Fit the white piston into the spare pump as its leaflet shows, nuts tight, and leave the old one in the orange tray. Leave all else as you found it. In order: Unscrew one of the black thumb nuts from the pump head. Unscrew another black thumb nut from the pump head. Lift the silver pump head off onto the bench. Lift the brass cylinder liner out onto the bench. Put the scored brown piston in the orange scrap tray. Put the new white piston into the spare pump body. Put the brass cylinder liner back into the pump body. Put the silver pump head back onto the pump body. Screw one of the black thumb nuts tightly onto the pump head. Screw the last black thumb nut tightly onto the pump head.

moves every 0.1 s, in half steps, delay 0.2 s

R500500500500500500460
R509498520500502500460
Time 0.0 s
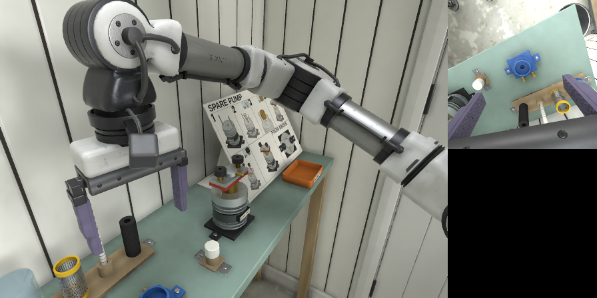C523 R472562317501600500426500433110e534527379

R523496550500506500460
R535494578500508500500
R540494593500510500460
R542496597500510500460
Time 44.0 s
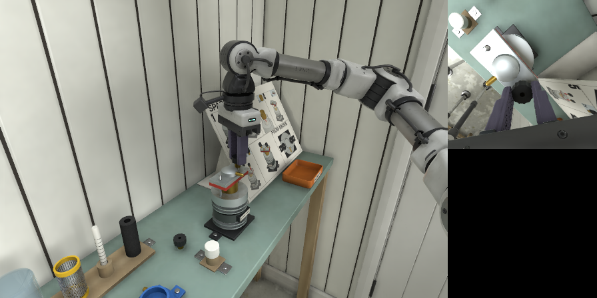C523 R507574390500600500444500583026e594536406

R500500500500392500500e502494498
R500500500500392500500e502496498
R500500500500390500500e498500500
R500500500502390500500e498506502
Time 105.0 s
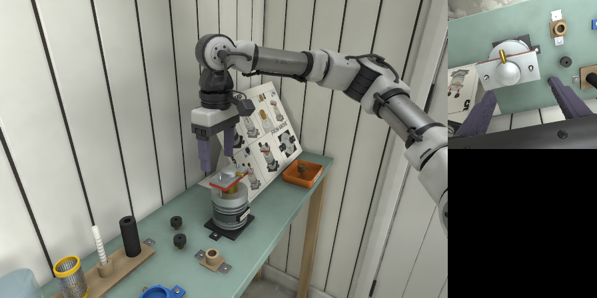C523 R493570381500600500443500418069e581529403

R423570488
R438586493
R458594496500498502500
R474592498
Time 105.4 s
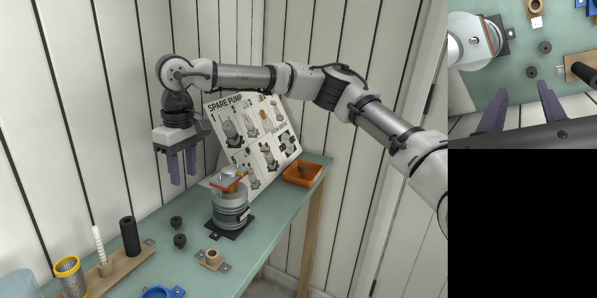C523 R474582378501600500443501418042e563533400

R486580498
R494556499
R500526500
hold
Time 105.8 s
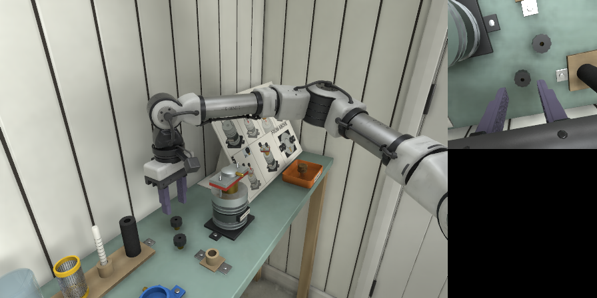C523 R469600377500600500444500417042e557542400

hold
hold
R500520500
R500540500
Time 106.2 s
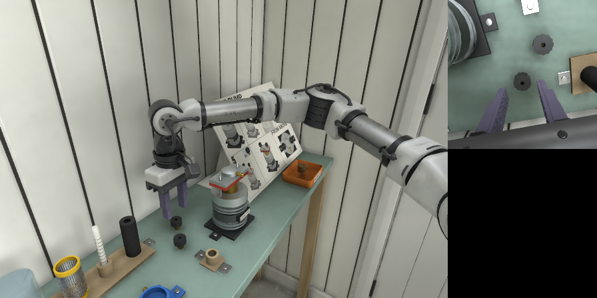C523 R469602377500600500444500417042e557544401

R500544500
R500532500
R500516500
hold
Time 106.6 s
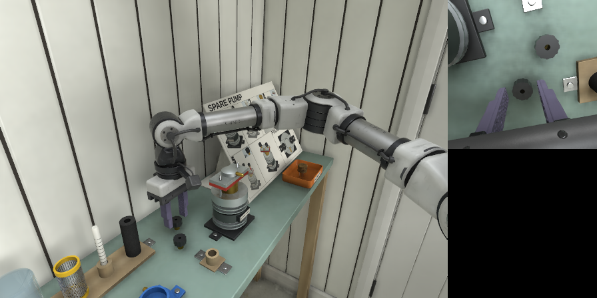C523 R469609377500600500444500417042e557547401

hold
R500500500500500500474
hold
hold
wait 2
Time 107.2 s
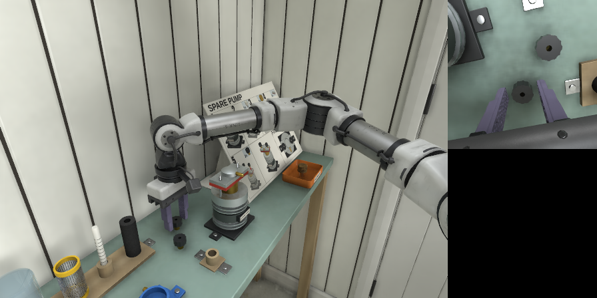C523 R469610377500600500444500417042e557548401

hold
R500496500
R500476500
R502452500
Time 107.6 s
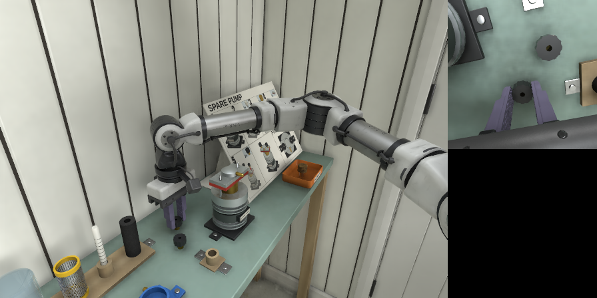C523 R469610377500600500444500417027e557548401

R508428503500502500500
R512414504
R519406505
R529404509500502498500
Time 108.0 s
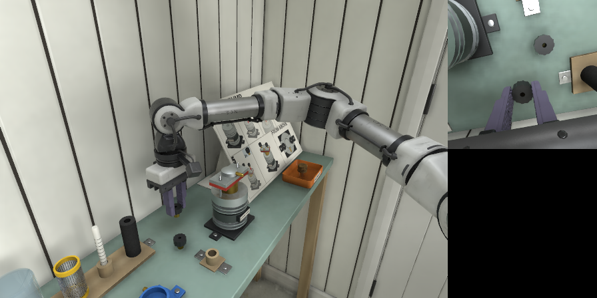C523 R470598377500600500443500418027e558544401

R541406512
R552412516500502500500
R564422520500502500500
R571434523e568464504
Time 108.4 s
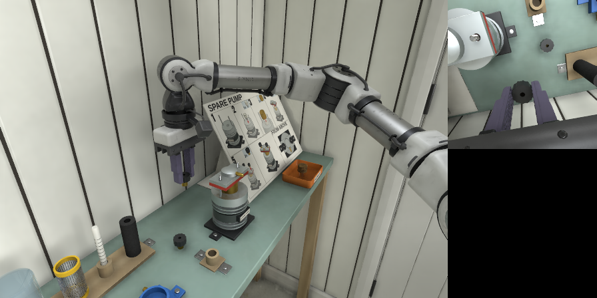C523 R477578380500600500442500418027e563534400

R581448527500502498500
R587464528
R583492527498502498500
R571514523
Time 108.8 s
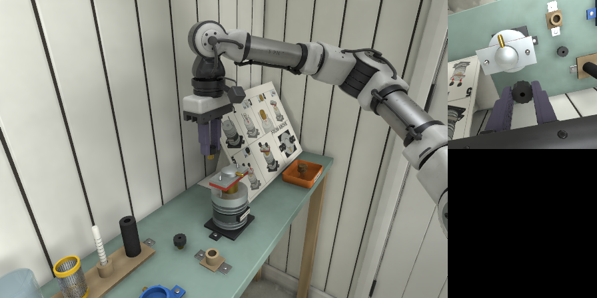C523 R494564385499600501441500419027e578526402

R544530515
R521534507
R506524501
R502510500
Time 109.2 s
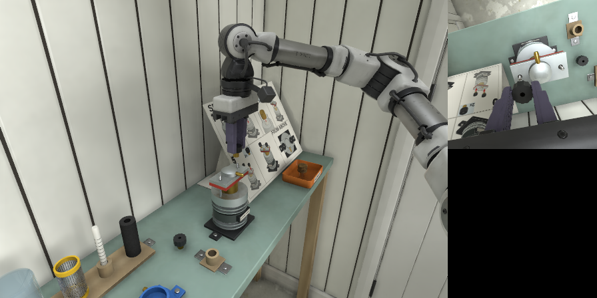C523 R507567389500600500440500420027e593528404

hold
hold
R500504502
R499508504
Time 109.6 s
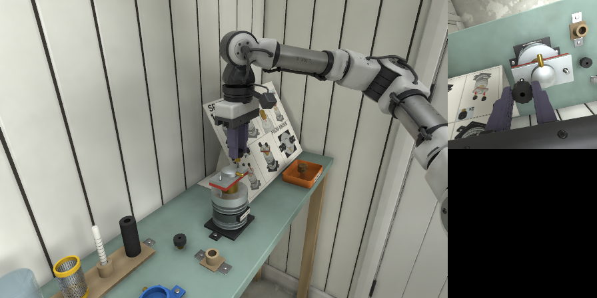C523 R507569389500600500440500420027e594530404

R500512502
R500514500
R500514500
R500514500
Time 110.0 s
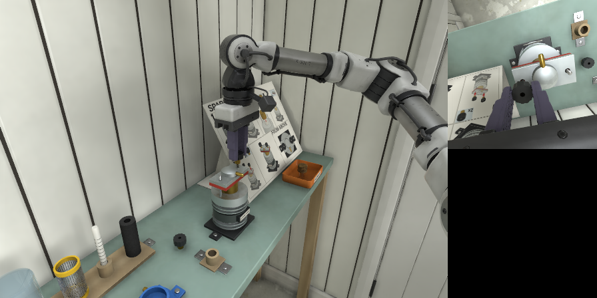C523 R507571390500600500441500420027e594531405

hold
hold
R500506502500546500500
R500506502500592500500
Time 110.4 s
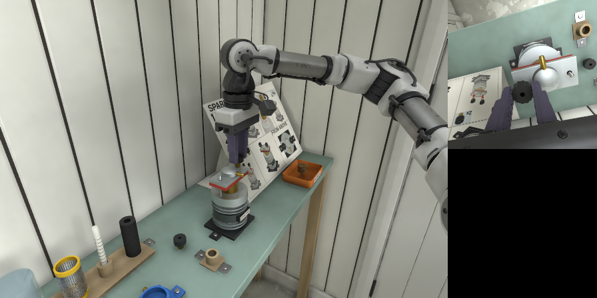C523 R507573389500600500440500420027e594532405

R500506502500608500500
R500506502500610500500e505486495
R500506502500610500500e504496499
R500506502500610500500e502504502
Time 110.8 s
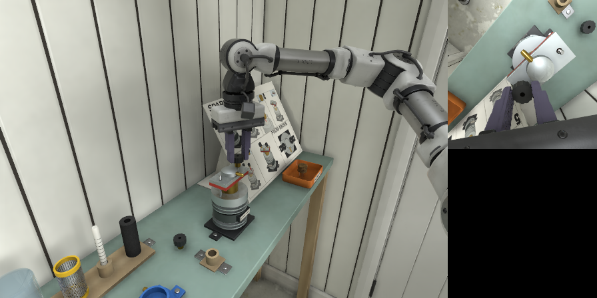C523 R507573389500600500405500470027e596527403

R500506502500610500500e502502500
R502506502500610500500e502506502
R502506502500610500500e504502501
R502506502500610500500e502506502
